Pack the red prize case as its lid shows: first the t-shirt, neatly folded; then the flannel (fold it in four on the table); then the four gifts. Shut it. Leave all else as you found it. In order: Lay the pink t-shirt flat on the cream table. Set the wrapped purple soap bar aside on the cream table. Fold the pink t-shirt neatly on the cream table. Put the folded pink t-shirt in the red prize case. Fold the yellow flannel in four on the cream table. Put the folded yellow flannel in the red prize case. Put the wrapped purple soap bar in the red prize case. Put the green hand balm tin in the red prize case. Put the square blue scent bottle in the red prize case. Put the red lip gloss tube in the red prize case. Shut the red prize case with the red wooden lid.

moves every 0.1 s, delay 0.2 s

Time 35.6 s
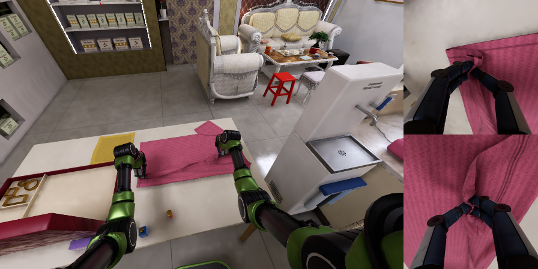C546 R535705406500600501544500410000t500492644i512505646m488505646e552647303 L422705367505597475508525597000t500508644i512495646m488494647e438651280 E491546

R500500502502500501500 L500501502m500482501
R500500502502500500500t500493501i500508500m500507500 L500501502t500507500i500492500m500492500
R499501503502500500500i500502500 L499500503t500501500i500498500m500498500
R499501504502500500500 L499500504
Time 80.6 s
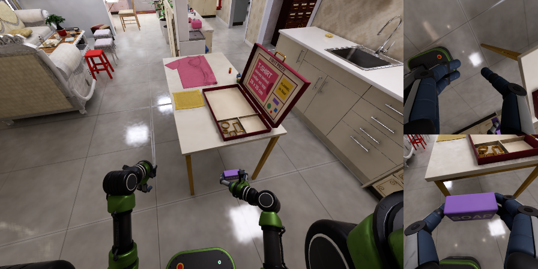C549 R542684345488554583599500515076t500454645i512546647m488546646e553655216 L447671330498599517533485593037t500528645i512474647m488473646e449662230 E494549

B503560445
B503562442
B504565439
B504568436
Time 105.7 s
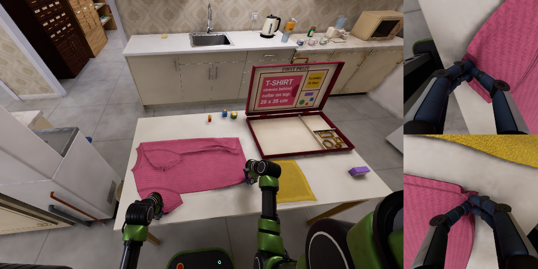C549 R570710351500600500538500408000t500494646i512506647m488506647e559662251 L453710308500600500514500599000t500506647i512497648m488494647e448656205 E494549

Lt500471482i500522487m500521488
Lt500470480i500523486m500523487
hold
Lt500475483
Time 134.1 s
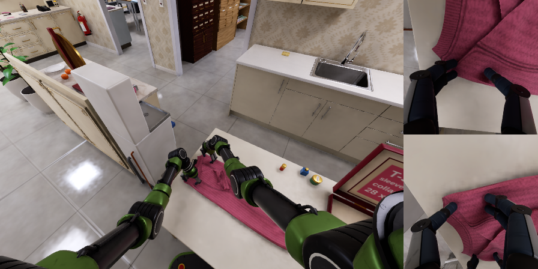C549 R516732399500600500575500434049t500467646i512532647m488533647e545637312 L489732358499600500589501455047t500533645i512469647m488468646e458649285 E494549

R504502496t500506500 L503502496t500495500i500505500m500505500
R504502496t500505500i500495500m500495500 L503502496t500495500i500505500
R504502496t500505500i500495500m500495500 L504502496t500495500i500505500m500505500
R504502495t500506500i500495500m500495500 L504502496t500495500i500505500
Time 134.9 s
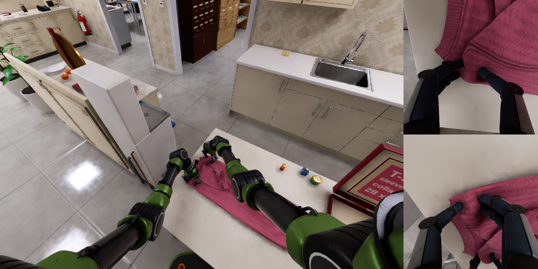C549 R518732398500600500575500434027t500479646i512523646m488523647e547639309 L491732357499600500589501455027t500522646i512480647m488475646e459650284 E494549

R505502496t500506500i500495500m500495500 L504502495t500495500i500505500
R505502495t500506499i500495500m500495500 Lt500495500i500505500m500504501
R505502495t500506499i500495500m500495500 L504502495t500494500i500506500m500505500
R504502495t500506499i500495500m500495500 Lt500494500i500506500m500505500
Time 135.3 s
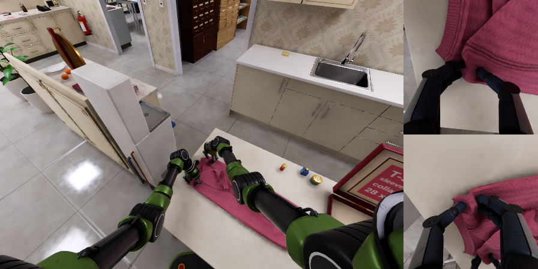C549 R519732397500600500575500434019t500484646i512519646m488519647e547640308 L492732356499600500589501455020t500517646i512484647m488477647e459650283 E494549

R504502496t500506500i500495500m500495500 L504502495t500494500i500506500m500505500
R504502496t500501500i500495500m500495500 L504502496t500494499i500507499m500505500
R504502496i500495500m500495500 L504502496t500493499i500507499m500505500
R504503496t500500499i500494500m500494500 Li500508499m500505500
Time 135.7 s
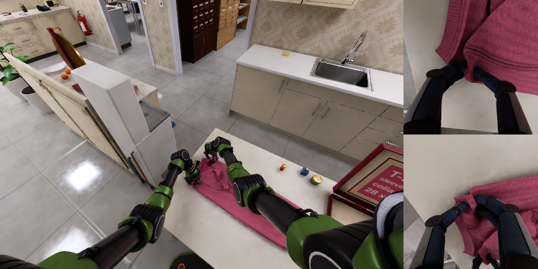C549 R520732397500600500575500434012t500486647i512515647m488515647e548642307 L493732355500600500589500455009t500512646i512489648m488482647e459651282 E494549

Ri500494500m500494500 Lt500499500i500503499m500505500
Ri500494500m500494500 Lm500505500
Ri500493499m500493499 Lm500506500
R501503498i500498499m500493499 Lt500499499m500506499
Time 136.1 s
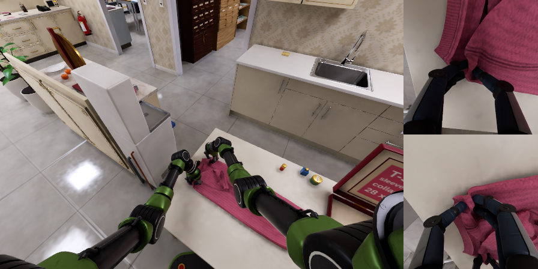C549 R521732396500600500575500434011t500483647i512512647m488511647e549642306 L494732355500600500589500455006t500510646i512489648m488485647e460651282 E494549

R501503498i500497499m500497499 Lm500506499
Rt500515494i500489495m500490495 Lm500507499
Rt500525488i500481492m500482491
Rt500531482i500476487m500476487 Lt500493497i500507497m500505498
Rt500528484i500478489 Lt500482492i500516493m500513494
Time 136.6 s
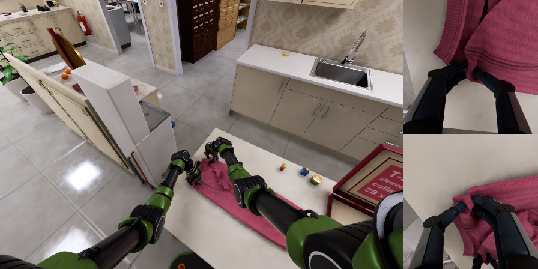C549 R521732396500600500575500434009t500484646i512510647m488509647e549642306 L494732355500600500589500455005t500511646i512490648m488488647e459651282 E494549

Lt500473484i500523488m500521489
Rt500526485 Lt500471482i500524487m500523488
Lt500473483
hold
L500501498
R502497497 L501496497
R505490496 L503489495
R507483494i500480489m500478488 L505483494
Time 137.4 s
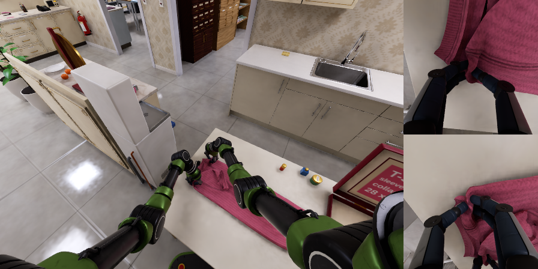C549 R521732396500600500575500434002t500488644i512507646m488507646e549643306 L494732355500600500589500455001t500508644i512491647m488490647e459651282 E494549

R509477494 L507478492
R510475492 L508475491
R511473492 L509474491
R512473492 L510474491
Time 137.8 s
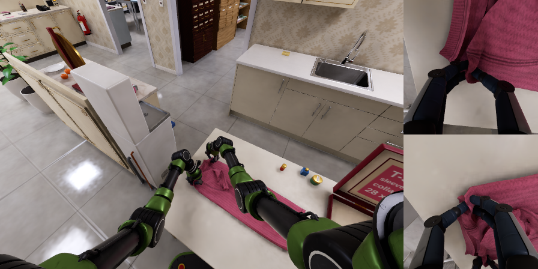C549 R522728394500600500575500434002t500488644i512506645m488507646e550645301 L495728353500600500589500455000t500508644i512491647m488490647e459652279 E494549

R513474491 L511474490
R513473491 L512474490
R514473490 L513473489
R515472490 L514473489
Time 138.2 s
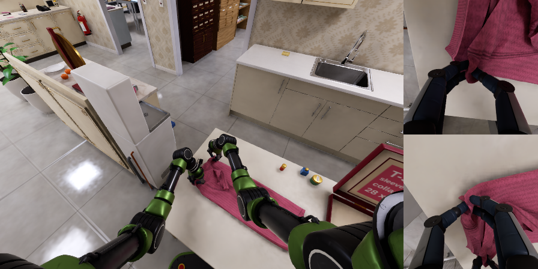C549 R526720393500600500575500434001t500488644i512506645m488507646e552649296 L498721351500600500589500455000t500508644i512491647m488490647e460653276 E494549

R515472489 L514472489
R516471488 L515472488
R517471488 L516471488
R518471487 L517471486
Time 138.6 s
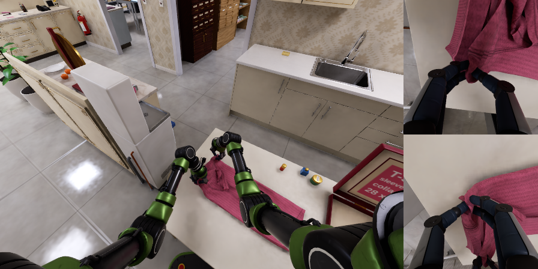C549 R530712390500600500575500434001t500488644i512506645m488507646e554651292 L502713348500600500589500455000t500508644i512491647m488490647e460654273 E494549

R519470486 L519470486
R520470485 L520470484
R522469484 L522470484
R523469483 L523470483
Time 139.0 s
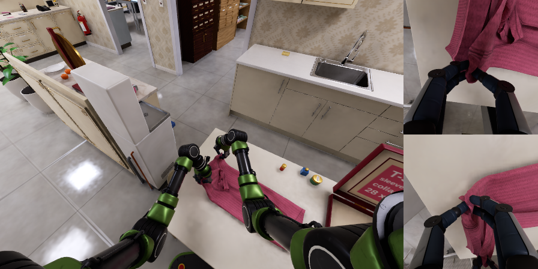C549 R535704386500600500575500434001t500488644i512506645m488507646e556653288 L507704345500600500589500455000t500508644i512491647m488490647e461655271 E494549

R524469482 L524469482
R525468482 L525468481
R525468482 L526468481
R521474485 L520474484
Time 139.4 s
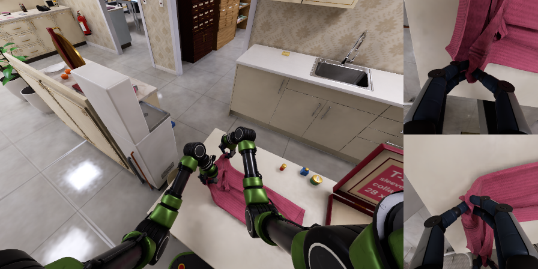C549 R542695382500600500575500434001t500488644i512506645m488507646e558655285 L514695340500600500589500455000t500508644i512491647m488490647e464655270 E494549

L513483489
hold
hold
hold
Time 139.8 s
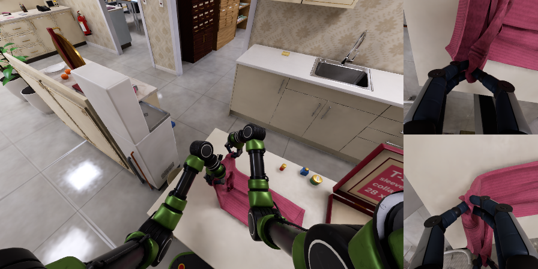C549 R549686377500600500575500434001t500488644i512506645m488507646e560656283 L521686335500600500589500455000t500508644i512492647m488490647e466655270 E494549

hold
hold
hold
hold
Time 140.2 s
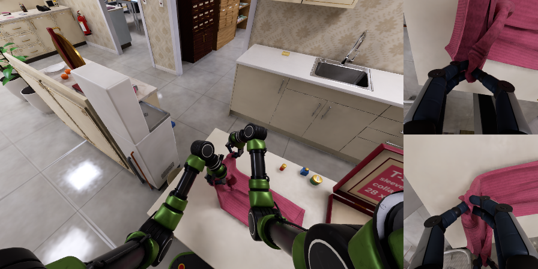C549 R549686377500600500575500434001t500488644i512506645m488507646e560656283 L521686335500600500589500455000t500508644i512492647m488490647e466655270 E494549

L499500499
hold
hold
hold
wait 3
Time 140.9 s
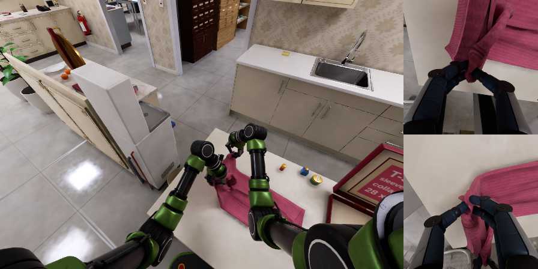C549 R549686377500600500575500434001t500488644i512506645m488507646e560656283 L521686335500600500589500455000t500508644i512492647m488490647e466655270 E494549

hold
hold
hold
hold
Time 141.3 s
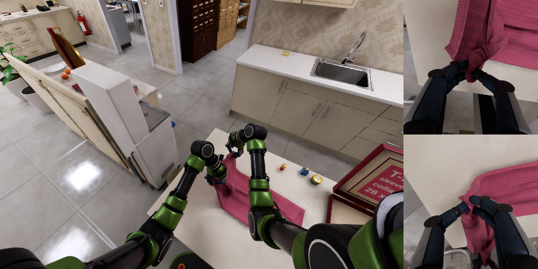C549 R549686377500600500575500434001t500488644i512506645m488507646e560656283 L521686335500600500589500455000t500508644i512492647m488490647e466655270 E494549

hold
hold
hold
hold
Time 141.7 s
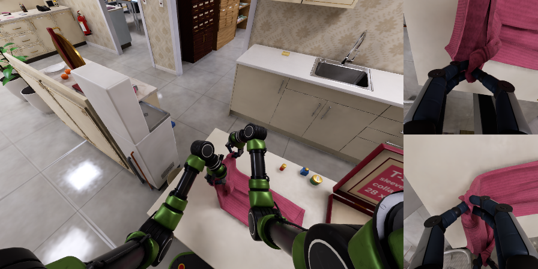C549 R549686377500600500575500434001t500488644i512506645m488507646e560656283 L521686335500600500589500455000t500508644i512492647m488490647e466655270 E494549

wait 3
B498497500
B491490500
B482480500
B474469501
B467460501
B461454501
